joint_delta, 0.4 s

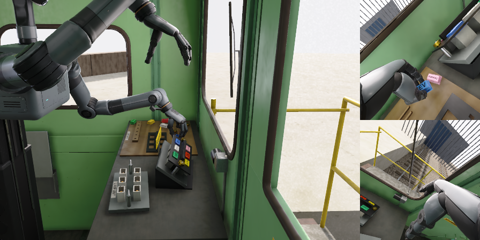R joints 80 65 -35 95 -108 100 -139, 562 -151 518, 0 0 -100, 100 0 0, 96, tips 17 -13 122, 29 106 123, 6 107 125, -18 107 121. L joints 3 27 0 104 32 -68 -6, 560 346 80, 0 0 -100, -97 23 0, 17, tips 17 -29 124, 25 -62 125, 6 -63 125, -13 -40 61. Torso joints 776. Base. Camera 655 -1095 639, -5 95 -31, 100 6 1

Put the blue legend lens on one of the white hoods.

L525489477636437361628485t502484495i499510497m500508496r500499497
